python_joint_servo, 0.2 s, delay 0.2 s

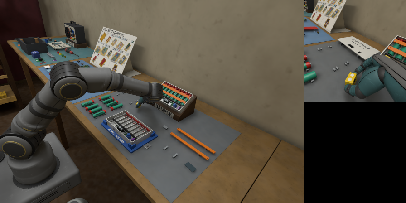R joints 40 34 28 85 38 59 -50, 537 -6 30, -24 50 -83, 90 43 0, 11, tips 13 23 104, 13 56 105, 6 37 54. Torso joints 417. Base. Camera 51 -585 508, 60 61 -52, 73 -68 6
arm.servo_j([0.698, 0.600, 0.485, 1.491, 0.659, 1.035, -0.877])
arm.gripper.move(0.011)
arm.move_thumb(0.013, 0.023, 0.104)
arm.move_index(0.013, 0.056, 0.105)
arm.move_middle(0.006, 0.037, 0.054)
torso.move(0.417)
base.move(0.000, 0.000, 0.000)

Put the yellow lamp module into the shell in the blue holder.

arm.servo_j([0.630, 0.405, 0.467, 1.654, 0.551, 0.803, -0.912])
arm.gripper.move(0.000)
arm.move_thumb(0.014, 0.033, 0.101)
arm.move_index(0.014, 0.047, 0.102)
arm.move_middle(0.006, 0.038, 0.053)
